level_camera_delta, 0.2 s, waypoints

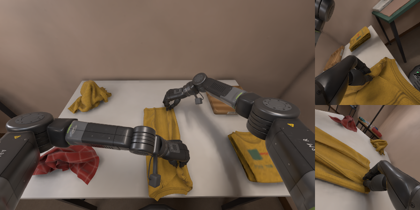R 61 541 497, -21 98 2, -97 -21 8, 0, tips 15 41 125, 22 53 127, 1 51 126, -13 47 122, -28 49 109. L 79 535 196, 8 100 1, -99 8 -14, 0, tips 15 -40 126, 21 -54 126, 4 -52 127, -13 -47 122, -28 -49 109. Base. Head 0 42. Camera 1348, 0 72 69, 100 0 0

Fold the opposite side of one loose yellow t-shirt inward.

R501500501500500500500t506542475i496473486m504487493r500500500l500501500 L500500500500500500500t506455474i497525487m501516491r500500500l500499500 B500500500 E499500
